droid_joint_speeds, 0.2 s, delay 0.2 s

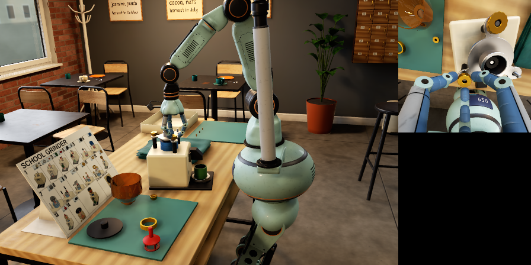R joints -20 5 128 -2 42 132, 327 122 243, 0 0 -100, -35 -94 0, 30, tips 0 -23 146, 20 11 146, -20 12 147. Torso joints 313. Base. Camera -233 1433 738, 31 -89 -33, -95 -31 -3

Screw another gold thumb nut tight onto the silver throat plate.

[-0.01, 0.00, 0.00, -0.02, 0.00, -2.19, 0.78, 0.000, 0.000, 0.000, 0.000, 0.000, 0.000, 0.000, 0.000, 0.000, 0.000, 0.000, 0.000, 0.00]
